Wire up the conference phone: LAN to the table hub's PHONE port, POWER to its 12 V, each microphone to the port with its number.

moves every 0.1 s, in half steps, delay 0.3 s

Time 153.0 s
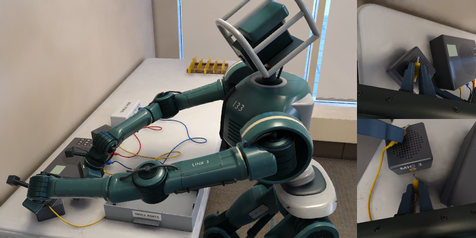C528 R405691480446582480464499593010e482644548 L386684470467568565555458572010e477637424

hold
hold
hold
hold
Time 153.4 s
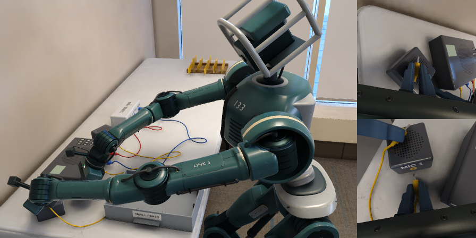C528 R405692480447582480464499593010e482645549 L385684470466566566556458571010e477638423

hold
hold
hold
R497504496500504500500 L498510500497502496500
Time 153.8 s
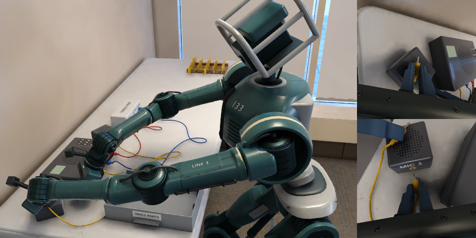C528 R405691480446582480464499593010e482644549 L385684470466567566556458571010e477638424

R495504495500506500500 L500514502e493484571
L505522503495502497500e498492545
L507534503
L509544502
L510554500499500496500
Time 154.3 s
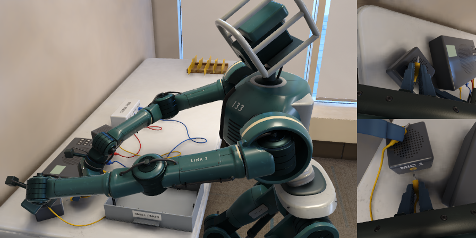C528 R405692479446582482466499594010e482644547 L385684470468568566556457571010e477635432

R496506501500502498500 L510556500
hold
hold
L511556502
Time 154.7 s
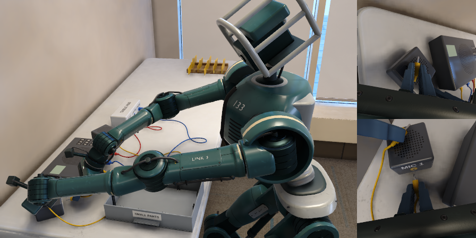C528 R405691479446582482467499594010e482644547 L385684470466566567558458570010e477636433

hold
R494506499
R491510498 Le504522497
R490512500
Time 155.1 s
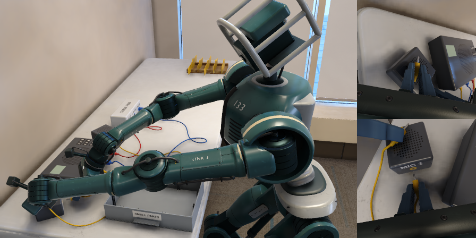C528 R405691479446582482467499594010e482644547 L385684470466566567558458570010e477635434

hold
hold
hold
hold
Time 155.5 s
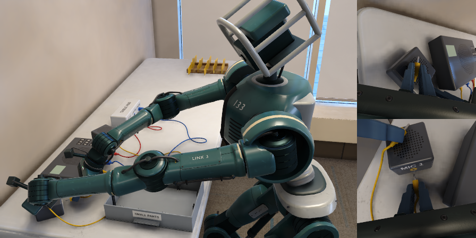C528 R405692479446582482467499594010e482644546 L385684470466566567558458570010e477636433

R487506496
R480506493500498500500
R478506492
R479506494498500500500
R485506497
